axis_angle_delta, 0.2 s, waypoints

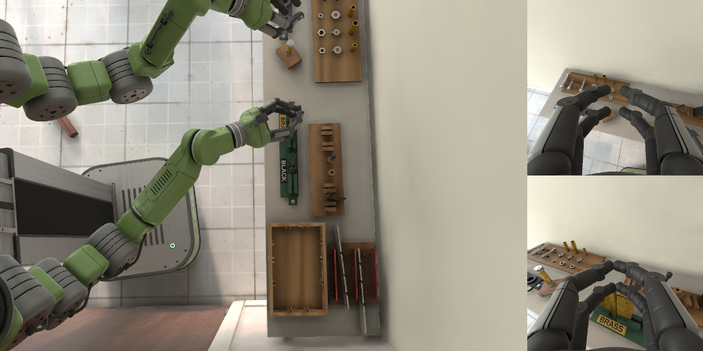R 613 133 142, 91 26 -33, 27 -96 0, 0, tips 19 -8 146, 18 5 146, -18 7 146, -18 -6 145. L 619 308 321, 73 6 -69, 8 -100 -1, 11, tips 18 13 146, 18 -14 147, -18 -14 146, -18 14 146. Camera 495 -158 1261, 2 14 -99, 99 -14 0

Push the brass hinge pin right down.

right position: 0.0 -0.1 -1.0; rotation: -0.69 0.71 -0.11 0.6; gripper: 0.0; thumb: 0.0 0.3 -0.1; index: 0.0 -0.4 -0.1; middle: 0.0 -0.3 -0.1; ring: 0.0 0.2 -0.1
left position: 0.1 0.0 0.0; thumb: 0.0 0.0 0.0; index: 0.0 0.0 0.0; middle: 0.0 0.0 0.0; ring: 0.0 0.0 0.0
